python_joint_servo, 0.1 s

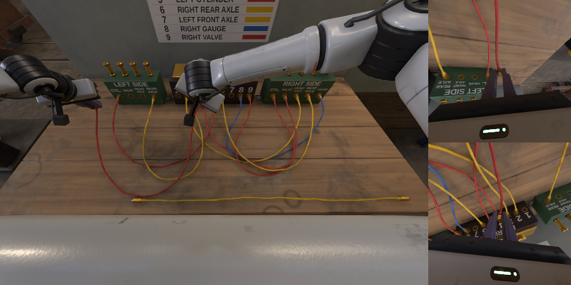R joints 99 5 -112 90 -120 63 -55, 569 53 117, 59 9 -80, 33 88 35, 14. L joints 95 70 -107 104 -126 62 -113, 563 444 118, 53 25 -81, -36 93 6, 14. Torso joints 383. Base. Head 0 57. Camera 139 0 518, 54 0 -84, 0 -100 0
right.servo_j([1.732, 0.080, -1.956, 1.570, -2.091, 1.099, -0.960])
right.gripper.move(0.014)
left.servo_j([1.662, 1.226, -1.874, 1.823, -2.202, 1.088, -1.979])
left.gripper.move(0.014)
torso.move(0.383)
base.move(0.000, 0.000, 0.000)
head.move(0.002, 1.000)

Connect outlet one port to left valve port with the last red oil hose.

right.servo_j([1.679, 0.050, -1.953, 1.499, -2.172, 0.944, -1.037])
right.gripper.move(0.000)
left.servo_j([1.644, 1.186, -1.870, 1.806, -2.179, 1.019, -2.093])
left.gripper.move(0.000)
head.move(0.001, 0.999)
